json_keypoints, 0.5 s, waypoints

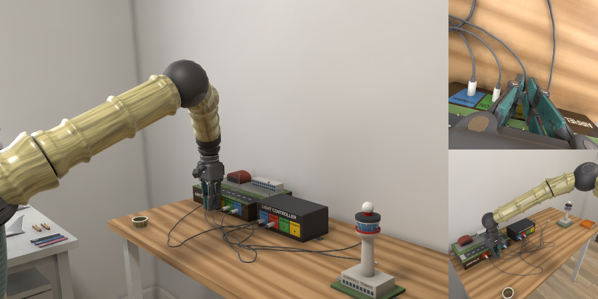R 889 -99 40, 0 0 -100, 22 98 0, 10. Camera -357 -1248 594, 74 64 -21, 65 -76 -5
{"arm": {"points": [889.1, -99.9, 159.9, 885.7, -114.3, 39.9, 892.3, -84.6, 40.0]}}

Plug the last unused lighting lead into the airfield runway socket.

{"arm": {"points": [901.5, -102.6, 159.9, 899.9, -111.8, 39.8, 904.0, -92.3, 39.9]}}
